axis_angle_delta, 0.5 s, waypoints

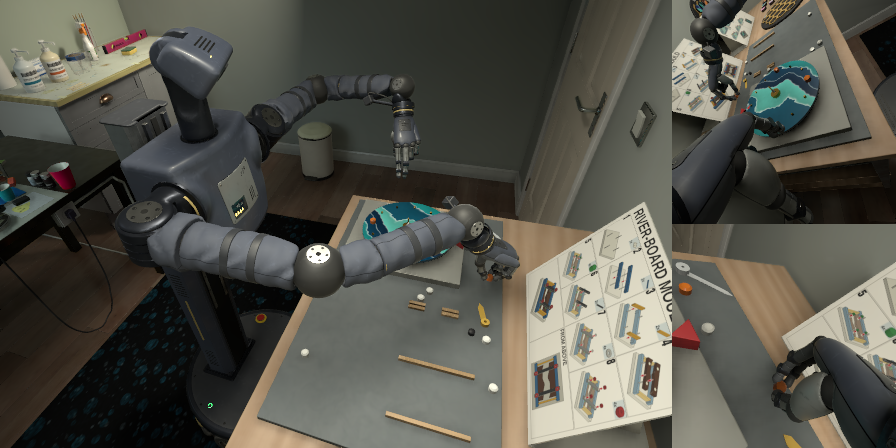R 721 70 52, 0 0 -100, 86 50 0, 8, tips 15 37 123, 24 58 125, 5 60 125, -10 40 60, -21 40 54. L 434 388 129, 0 1 -100, -35 94 1, 96, tips 15 12 123, 24 -106 124, 7 -106 126, -10 -40 66, -21 -39 60. Base. Camera 609 -623 742, -28 72 -64, 95 32 -5

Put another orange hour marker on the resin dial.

right position: -8.2 7.4 2.9; rotation: -0.45 0.89 0.09 0.1; gripper: 0.0; thumb: 0.1 1.1 -0.4; index: -0.1 -0.6 -0.2; middle: 0.0 -0.5 -0.2; ring: 0.0 0.2 -0.4; little: 0.0 0.1 -0.2
left position: 0.0 0.0 0.0; thumb: 0.0 -0.1 0.1; index: 0.0 0.0 0.0; middle: 0.0 0.0 0.1; ring: 0.0 0.0 0.0; little: 0.0 0.0 0.0
base: 0.0 0.0 0.0
